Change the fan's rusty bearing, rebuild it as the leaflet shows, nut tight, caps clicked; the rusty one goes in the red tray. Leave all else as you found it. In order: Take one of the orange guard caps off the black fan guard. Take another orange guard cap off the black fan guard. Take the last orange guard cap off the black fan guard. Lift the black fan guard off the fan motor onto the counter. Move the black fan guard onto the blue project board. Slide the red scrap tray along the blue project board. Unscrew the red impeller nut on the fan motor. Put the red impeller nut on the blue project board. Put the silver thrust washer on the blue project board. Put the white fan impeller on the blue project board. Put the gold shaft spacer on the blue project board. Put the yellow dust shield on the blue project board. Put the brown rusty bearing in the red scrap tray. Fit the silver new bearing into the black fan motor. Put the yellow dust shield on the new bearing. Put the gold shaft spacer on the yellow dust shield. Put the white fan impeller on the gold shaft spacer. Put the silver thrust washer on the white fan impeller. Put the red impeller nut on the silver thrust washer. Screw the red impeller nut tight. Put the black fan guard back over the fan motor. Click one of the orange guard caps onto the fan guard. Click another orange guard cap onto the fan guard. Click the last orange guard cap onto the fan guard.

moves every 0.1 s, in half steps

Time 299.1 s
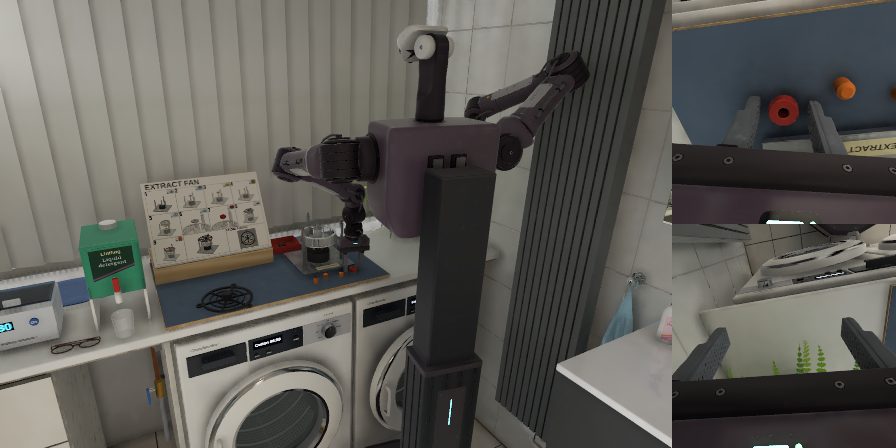C520 R620606629500600500407500464110e662504574 L517678618500600500403500475045e466571581

L500500497500500500460
L498500499500500500460
hold
L498498496
hold
hold
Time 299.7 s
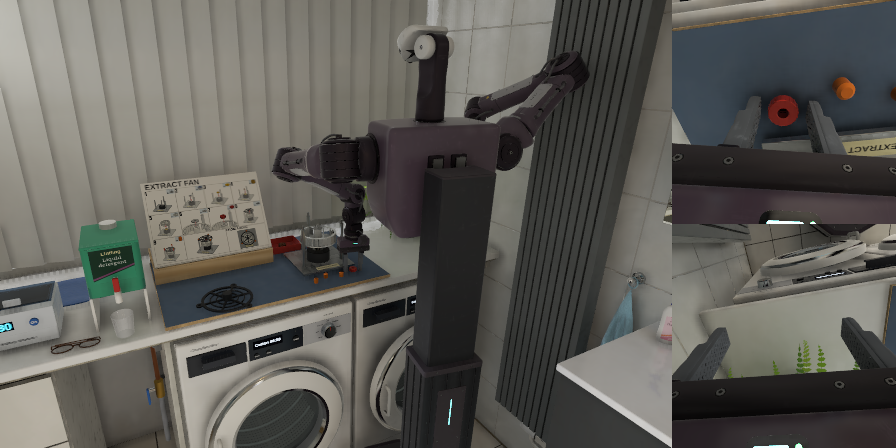C520 R620606629500600500407500464110e662504574 L517678618500600500403500475037e466571581

L500498497500500500463
hold
hold
L498496499
L496474499
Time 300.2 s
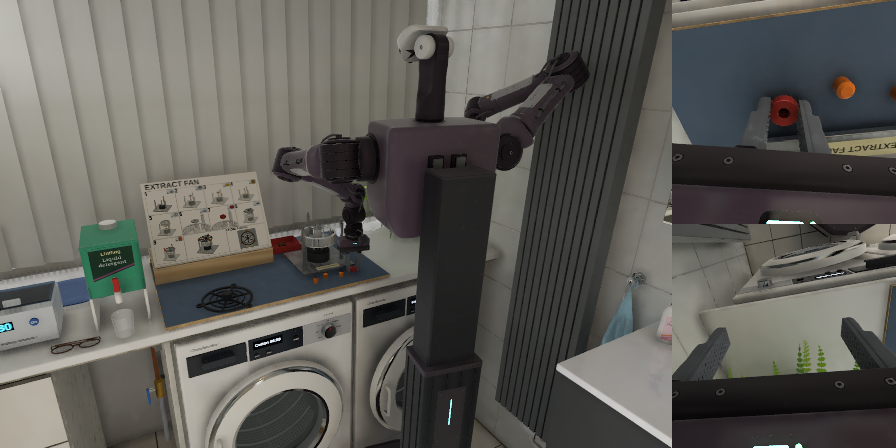C520 R620606629500600500407500464110e662504574 L517678618500600500403500475025e466571581

L490448503501498498500
L481426509501496498500
L472414515500496500500
L465410522499494502500e483448496
L460414525499492502500e483448490
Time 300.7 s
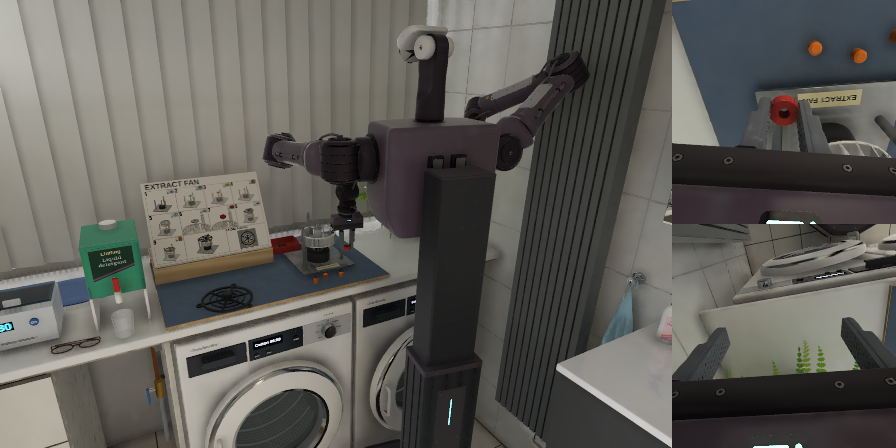C520 R620606628500600500407500464110e662504574 L510656623500600500404500471025e459560578

L455418529500492500500e484452488
L447424533500492500500e491446491
Re495500507 L439432538500490500500e495444494
L434438541500488500500e502446497
L431444545500488500500e507456500
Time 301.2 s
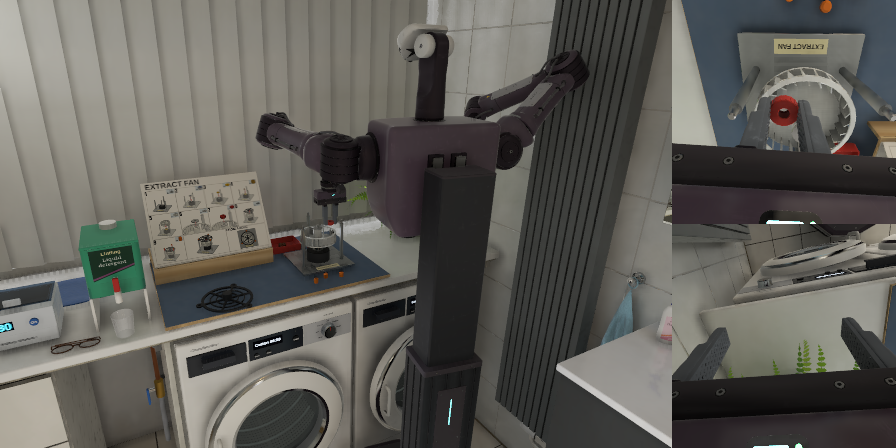C520 R620606628500600500407500464110e662504574 L494637634500600500408500462025e456545575

L434452541500488500500e509472501
L448464532500490500500
L465476522500494500500
L481488509
hold
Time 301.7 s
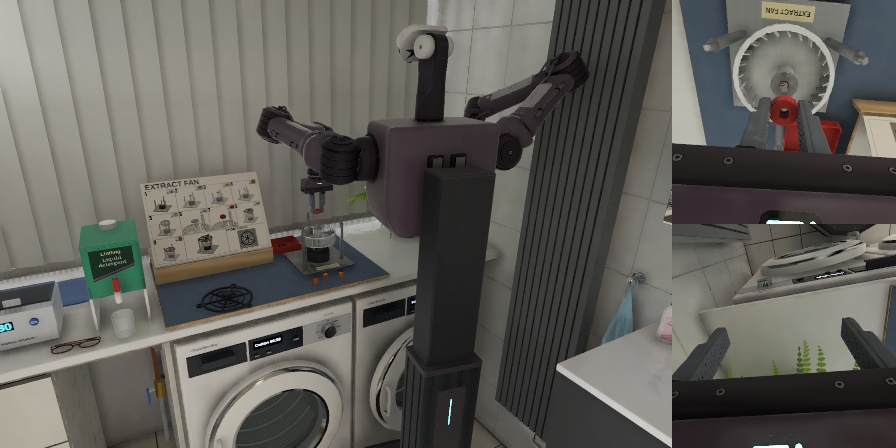C520 R620606629500600500407500464110e662504574 L484630642500600500410500456025e457540575

hold
hold
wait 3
L499500494
hold
L500500497
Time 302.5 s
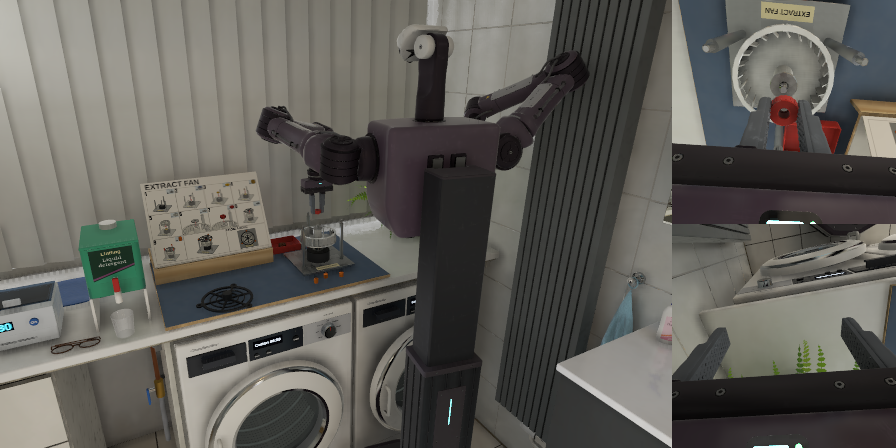C520 R620606629500600500407500464110e662504574 L484630641500600500410500456025e457540575

hold
hold
L501516496
L501532496
L498542496502498501500
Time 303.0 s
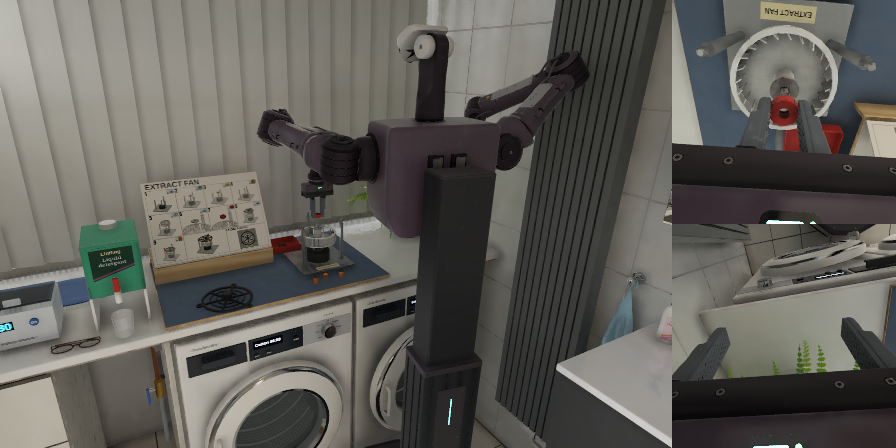C520 R620606629500600500407500464110e662504574 L484635641500600500410500456025e457542576

L498544496
L498538496
L500526497
L501512498
hold
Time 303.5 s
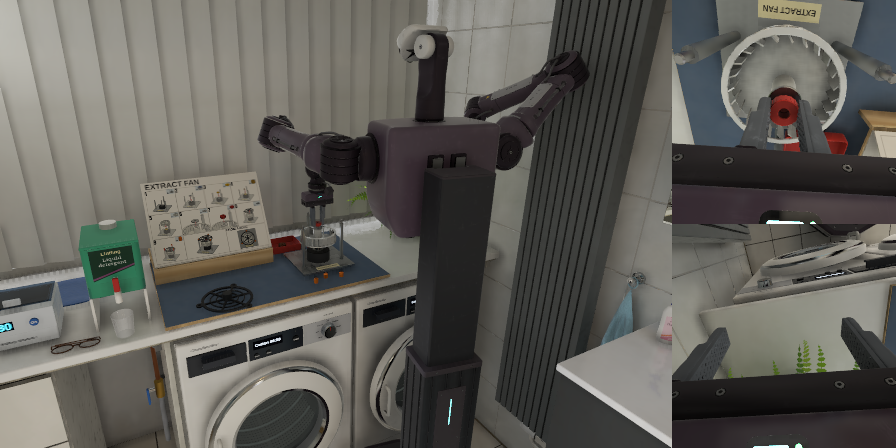C520 R620606629500600500407500464110e662504574 L484642641500600500411500455025e457547577

hold
hold
L500502497500548500500e511490508
L500502497500594500500
L500502497500610500500e514474505
L500502497500612500500
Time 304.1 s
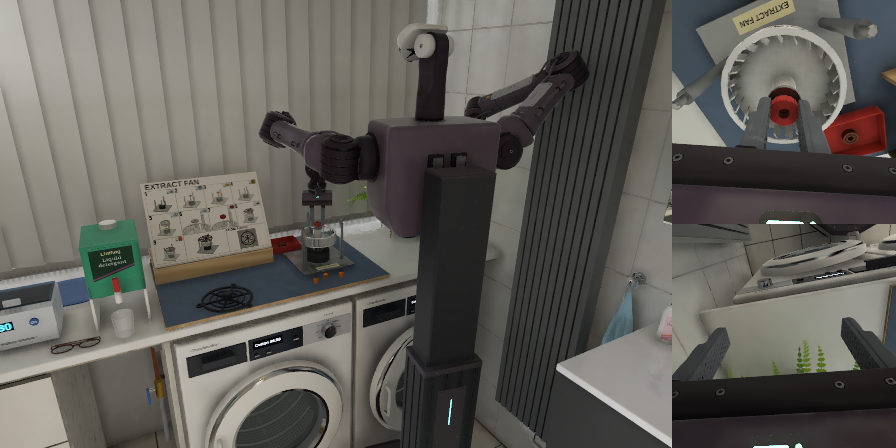C520 R620606628500600500407500464110e662504574 L484642641500600500400500499025e459543577

L500502497499612502500
L500502497499612502500e511488505
L500502497500612500500e503500502
L501502496500612500500e504506505
L501502496502612501500e504506505
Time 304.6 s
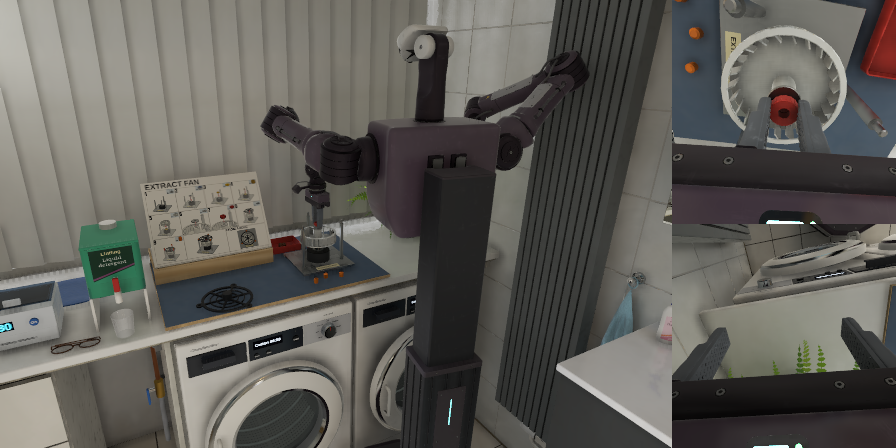C520 R620606629500600500407500464110e662504574 L484642641500600500450500587025e460540578

L501502496502612501500e505500503
L501502496500610500500e507502505
L501502496500610500500e503502502
L501502496502612501500e502508504
L501502496502612501500e504508505
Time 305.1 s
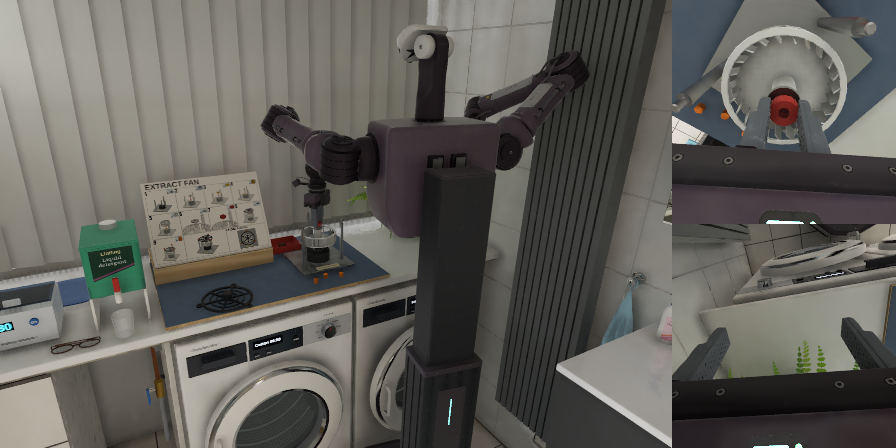C520 R620606628500600500407500464110e662504574 L484642641500600500551500586025e460540578

L501502496500612500500e503502502
L501502496500612500500e507500505
L501502496500612500500e505500503
L501502496500612500500e504508505
L501502496500610500500e502510504
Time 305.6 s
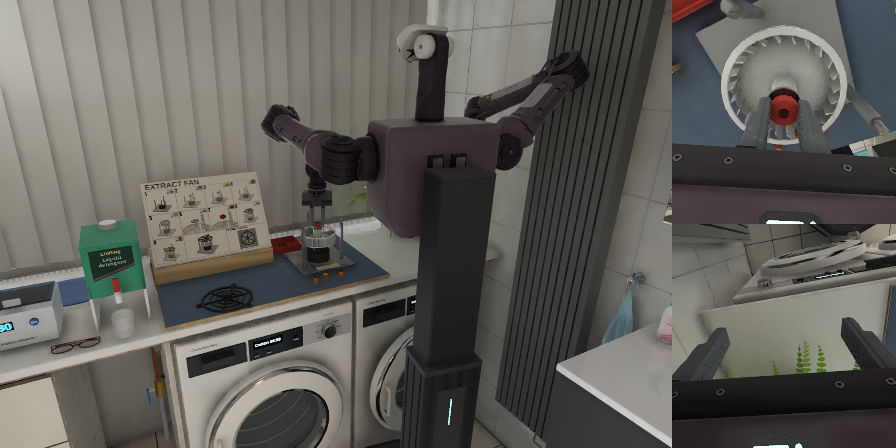C520 R620606628500600500407500464110e662504574 L484642641500600500600500497025e461539578

L499502494500610500500e503502502
L499502494500612500500e505500503
L499502494500612503500e507506507
L499502494502612501500e505506506
L499502494500610500500e503502502
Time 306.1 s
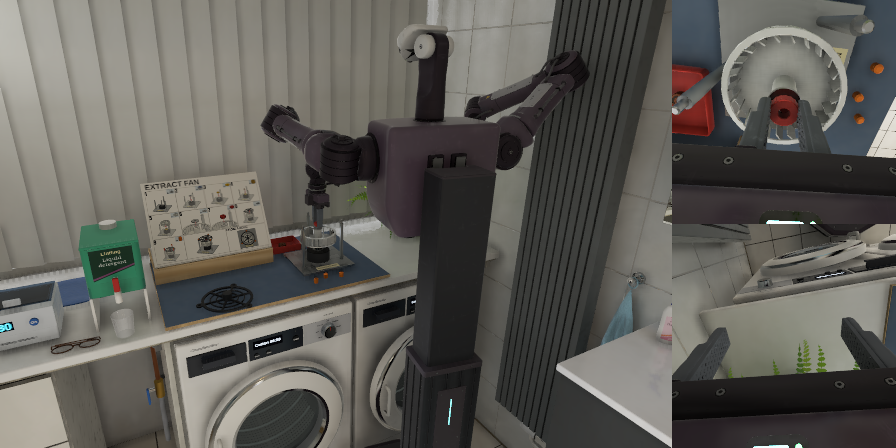C520 R620606629500600500407500464110e662504574 L484642641500600500537500407025e460539578

L500502497500610500500
L500502497500604500500
L500502497502566501500
hold
L498502496500504500500
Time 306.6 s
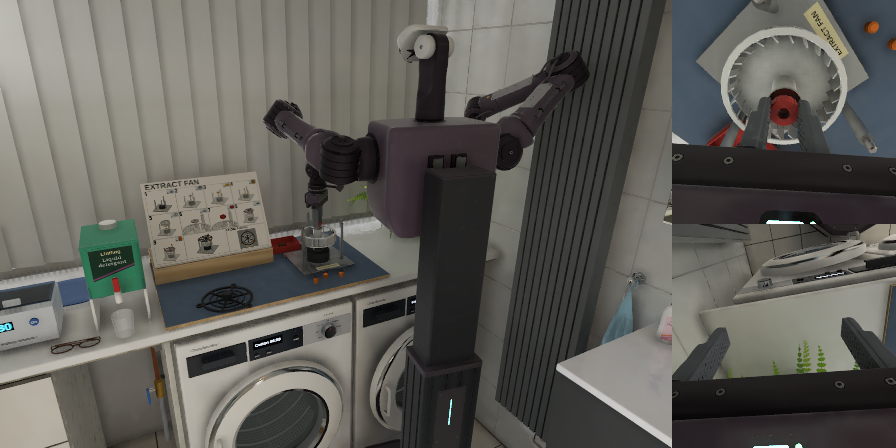C520 R620606628500600500407500464110e662504574 L484642641500600500468500405025e462536578

hold
hold
L500502497500500500512
hold
hold
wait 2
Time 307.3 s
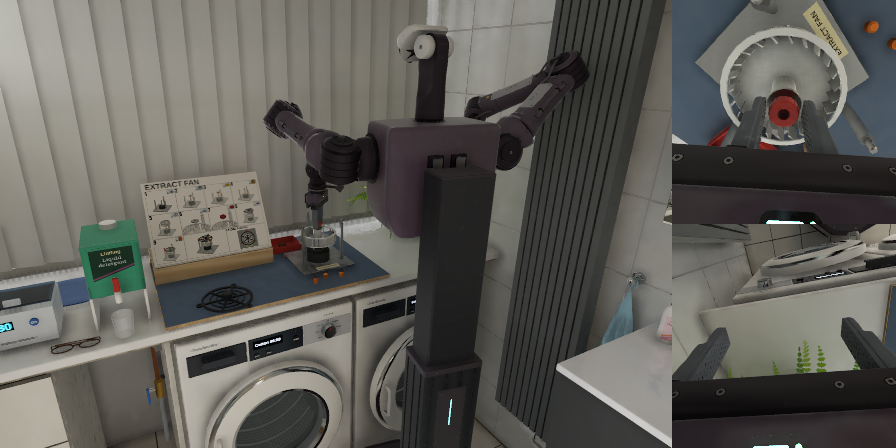C520 R620606629500600500407500464110e662504574 L484643641500600500468500405037e463536578

L498498496
L499496494500492500500
L498496496500452500500
L498496496500412500500
L500496497500394500500
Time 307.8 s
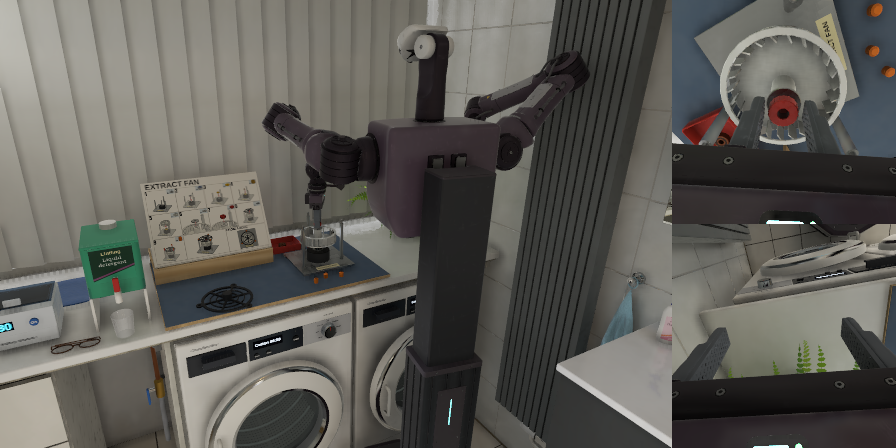C520 R620606628500600500407500464110e662504574 L484642641500600500503500400037e461539578

L500498497500390500500
L498500496500390500500
L498500496502390501500
L500498497502390501500
L500498497501390498500
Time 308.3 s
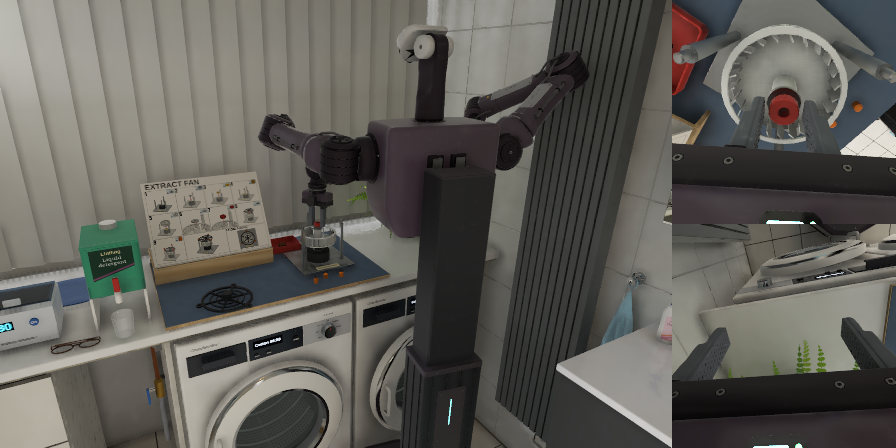C520 R620606629500600500407500464110e662504574 L484642641499600500589500454037e458546577

L500500497501392498500e499512502
L500500497500390500500e507498505
L500498497500390500500e508498506
L501498496500390500500e505500503
L500498497500390500500e503500502
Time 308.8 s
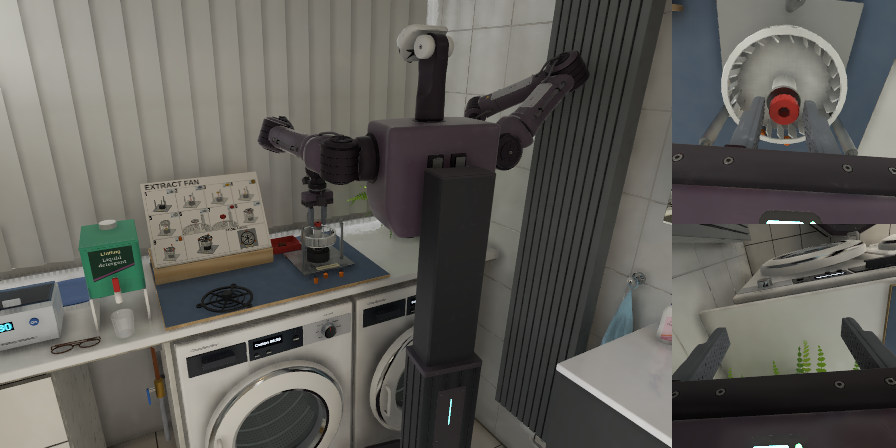C520 R620606629500600500407500464110e662504574 L484642641500600500584500554037e457547577

L500500497500390500500e505498503
L498498496500390500500
L500498497500392500500e503502502
L498500496500390500500e503500502
L500496497500390500500e503498502
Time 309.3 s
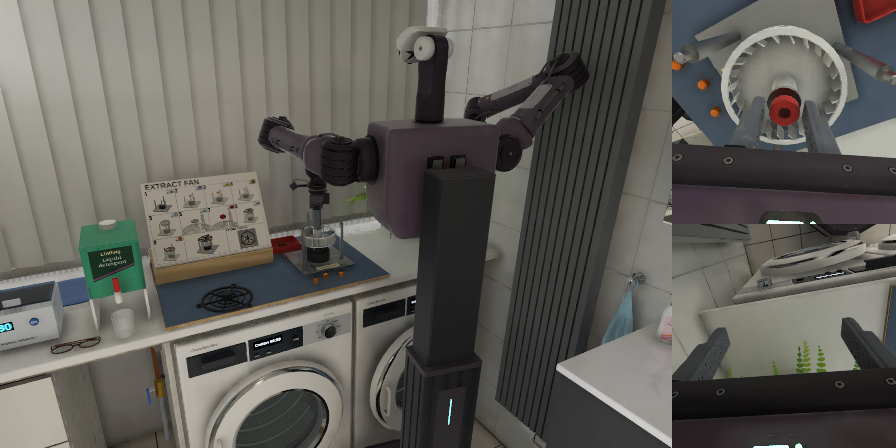C520 R620606629500600500407500464110e662505573 L484642641500600500495500600037e457547577

L500500497500390500500e502504504
L500500497500390500500e502506504
L500500497500390500500e507498505
L500500497500390500500e505502503
L500496497501390498500e503502502
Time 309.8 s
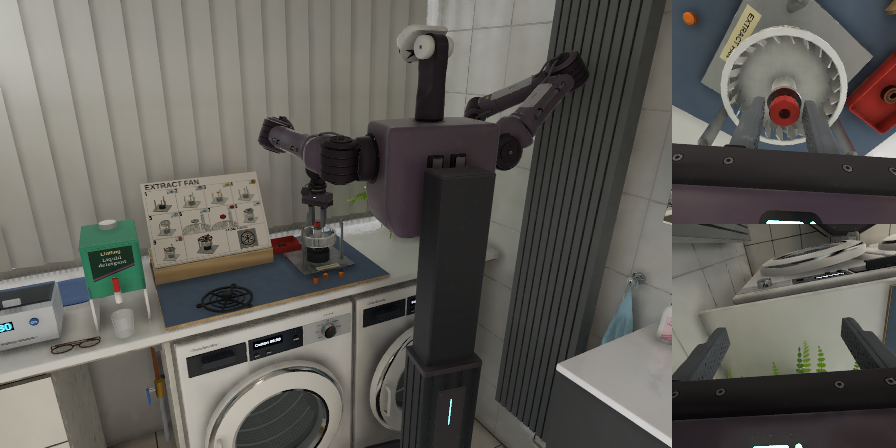C520 R620607629500600500407500464110e662504574 L484642641500600500410500544037e457548577

L498498496501390498500e502502501
L498500496500390500500e505498503
L500500497500398500500
L500498497500436500500
hold
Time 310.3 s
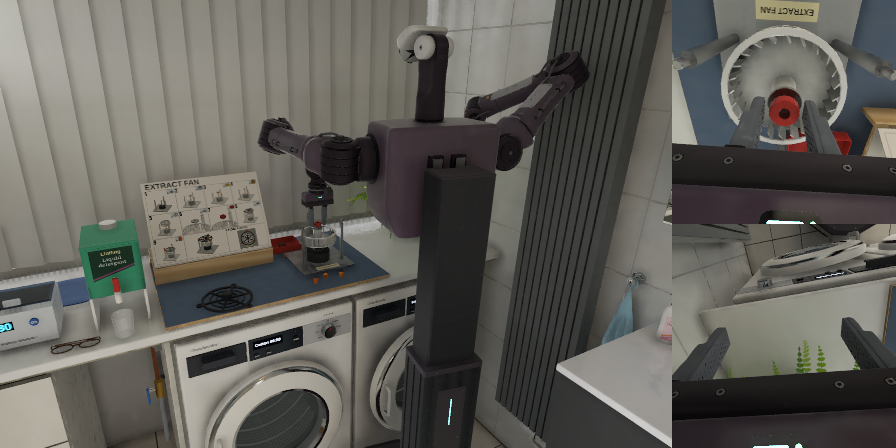C520 R620606629500600500407500464110e662504574 L484642641500600500410500457037e457549577

hold
hold
L500498497500500500463
hold
hold
hold
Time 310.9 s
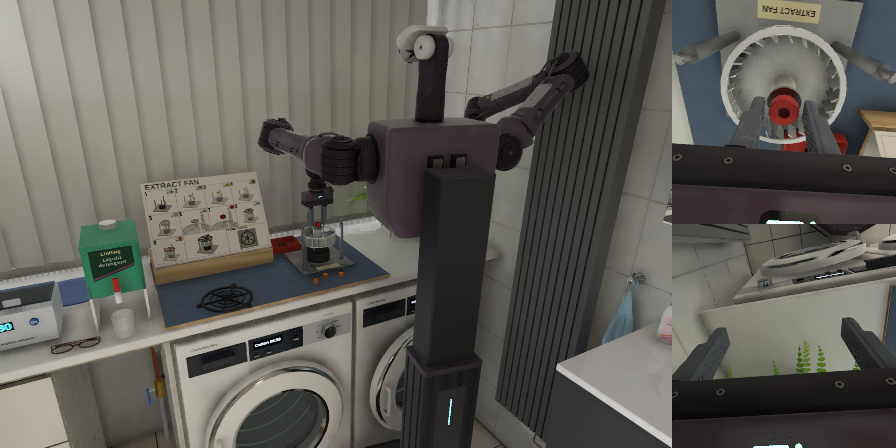C520 R620606629500600500407500464110e662504574 L484642641500600500410500456030e457549577

hold
hold
hold
hold
L501500496500526500500
L501502496500570500500e510486507
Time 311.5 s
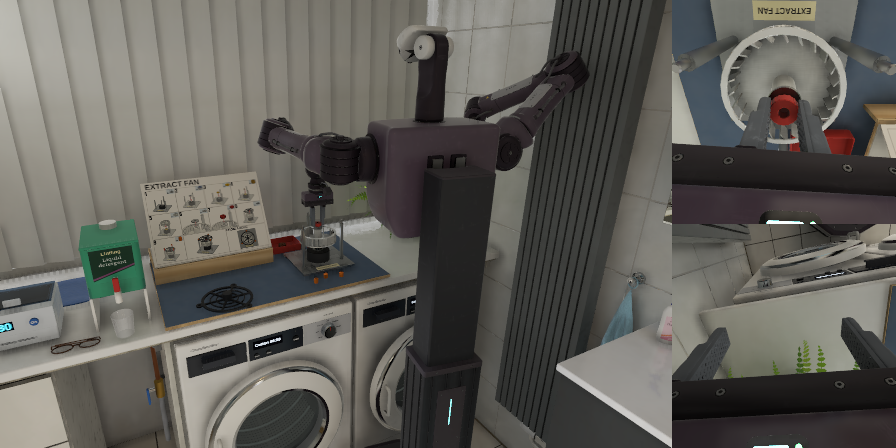C520 R620606629500600500407500464110e662504574 L484642641500600500405500470025e457548577

L500504497500600500500
L500504497500610500500
L500504497500610500500e514474505
L500504497500610500500
L500504497500612500500
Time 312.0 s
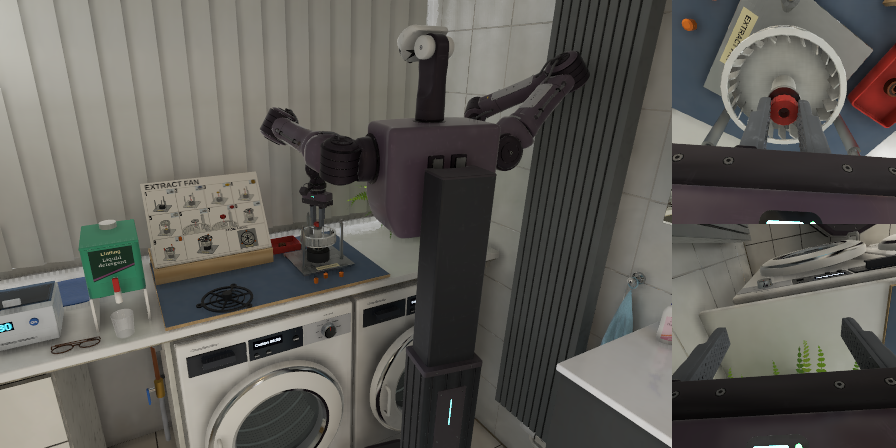C520 R620606628500600500407500464110e662504574 L484642641500600500426500567025e460541578

L500504497500612500500e509490504
L501504496500610500500e505500503
L501504496500610500500e503500502
L501504496500610500500e504506505
L501504496500610500500e502510504
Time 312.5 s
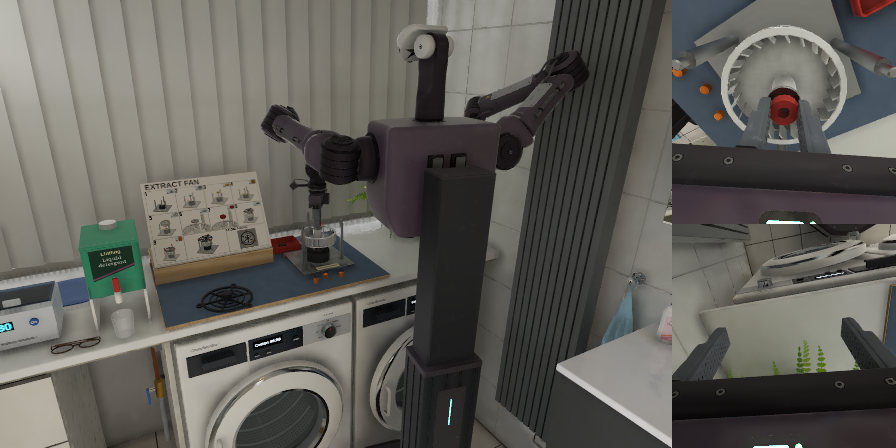C520 R620606629500600500407500464110e662504574 L484642641500600500522500598025e461539578

L501504496500610500500e505508506
L501504496502612501500e503502502
L501504496502612501500e502510504
L501504496500610500500
L501504496500610500500e505500503
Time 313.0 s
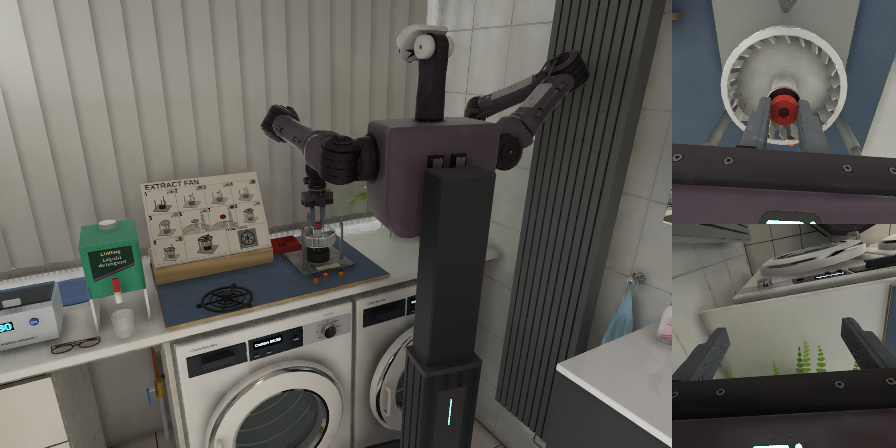C520 R620606628500600500407500464110e662504574 L484642641500600500592500539025e461539578

L501504496500612500500e504508505
L501504496500610500500e504508505
L501504496500610500500e503504502
L501504496499610502500e505510506
L501504496499610502500
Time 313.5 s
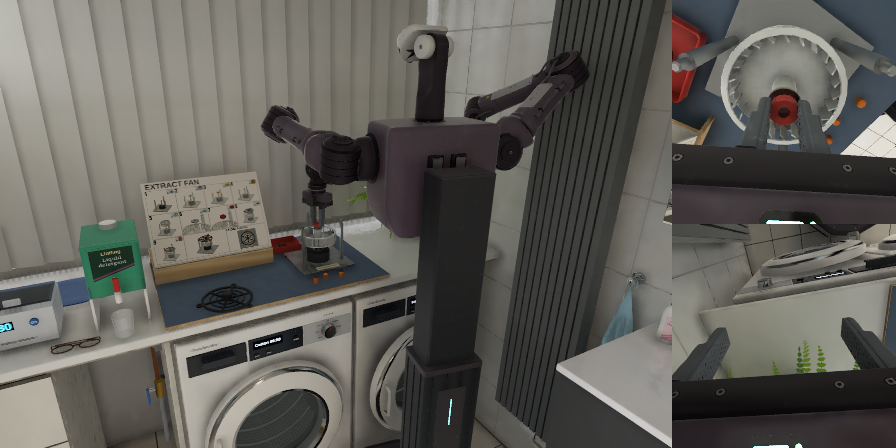C520 R620606629500600500407500464110e662504574 L484642641500600500572500431025e460540578

L501504496500612500500e505502503
L501504496500612500500e502512504
L500504497500610500500
L500504497500610500500
L500504497502586501500
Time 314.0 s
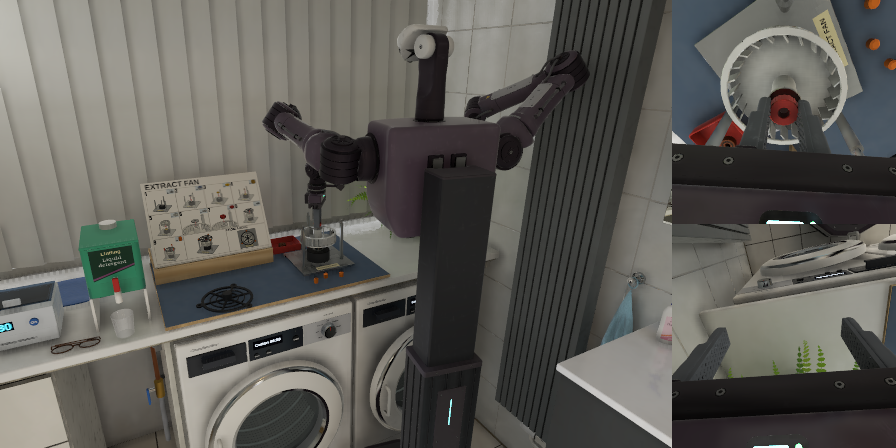C520 R620606628500600500407500464110e662504574 L484643641500600500478500403025e462538578

L500504497500540500500
L500504497500510500500
hold
hold
L500504497500500500512
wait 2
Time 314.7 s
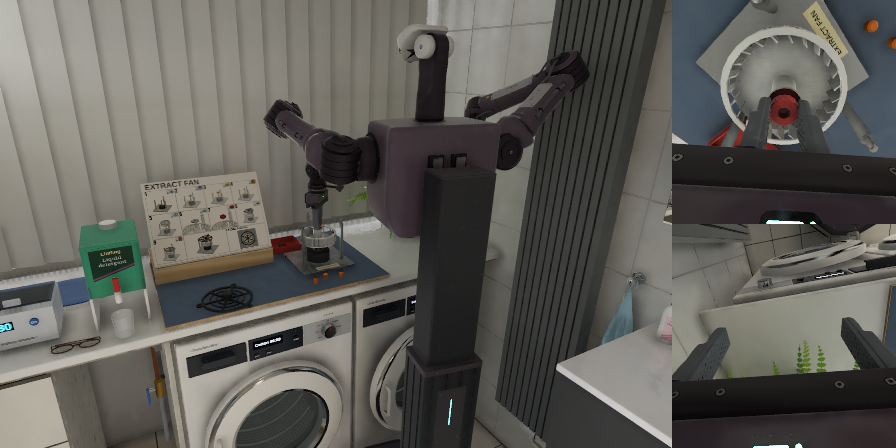C520 R620606628500600500407500464110e662504574 L484643641500600500468500405025e463536578

hold
hold
hold
L499496494500474500500
L499494494500430500500
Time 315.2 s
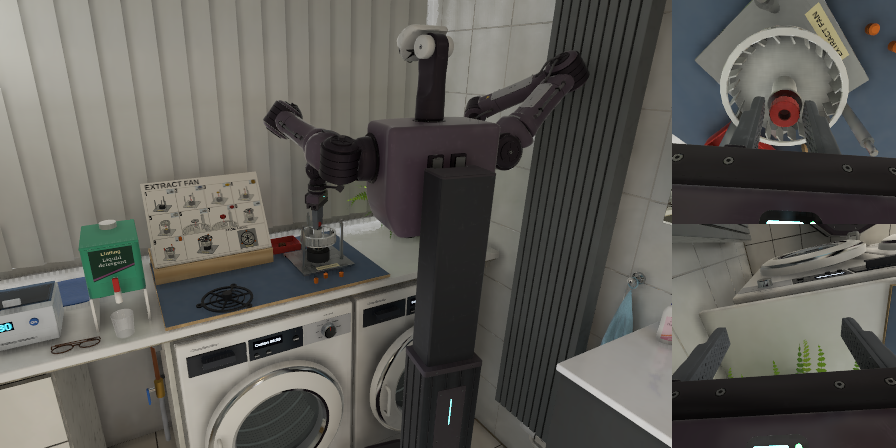C520 R620606629500600500407500464110e662504574 L484643641500600500475500403037e462537578

L498496496500400500500
L497498498502390501500
L500500497500390500500
L500498497501390498500
L500498497501390498500
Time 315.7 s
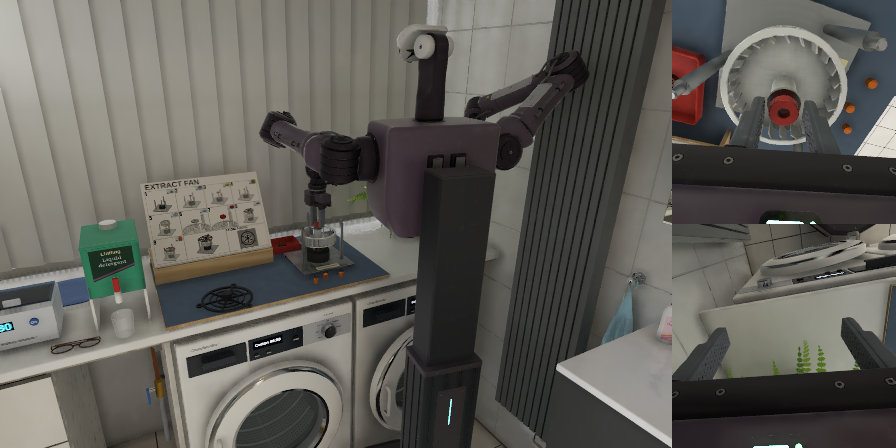C520 R620606629500600500407500464110e662504574 L484643642500600500570500428037e458544577

L499500494500390500500
L499500494500390500500e500518503
L500498497500390500500e503504502
L498498499500392500500e507498505
L500498497500392500500e505502503
